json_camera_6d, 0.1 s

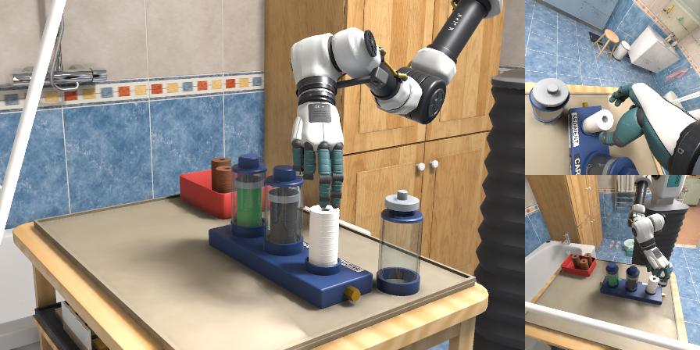R 101 26 973, 0 97 25, -2 25 -97, 64, tips 14 7 124, 24 86 126, 6 86 125, -10 41 64, -21 40 56. Base. Camera 1244, 0 -97 -25
{"arm": {"position": [0.101, 0.026, 0.973], "rotation": [1.000, 0.002, -0.022, -0.021, 0.247, -0.969], "gripper": 0.064, "thumb": [0.014, 0.007, 0.124], "index": [0.024, 0.086, 0.126], "middle": [0.006, 0.086, 0.125], "ring": [-0.010, 0.041, 0.064], "little": [-0.021, 0.040, 0.056]}, "base": [0.000, 0.000, 0.000]}

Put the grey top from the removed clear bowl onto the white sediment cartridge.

{"arm": {"position": [0.133, 0.005, 0.970], "rotation": [1.000, 0.000, -0.022, -0.021, 0.248, -0.968], "gripper": 0.064, "thumb": [0.015, 0.006, 0.124], "index": [0.024, 0.086, 0.126], "middle": [0.006, 0.086, 0.125], "ring": [-0.010, 0.041, 0.066], "little": [-0.021, 0.040, 0.058]}, "base": [0.000, 0.000, 0.000]}
